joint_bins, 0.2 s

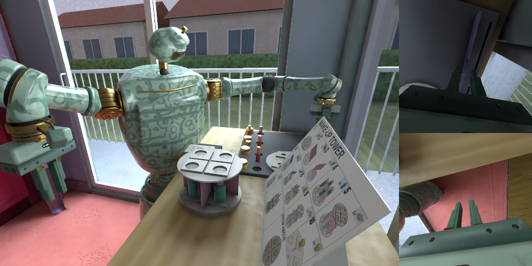R joints 146 58 -124 89 -108 114 -56, 532 -399 212, 0 0 -100, 68 -73 0, 17. L joints 107 85 -88 74 127 -115 -18, 446 632 98, 0 0 -100, 71 70 0, 22. Torso joints 204. Base. Camera 991 -301 469, -82 43 -37, 48 88 -4

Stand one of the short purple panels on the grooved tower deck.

128 128 128 128 128 128 128 39 122 128 126 128 124 140 122 52 128 128 128 128
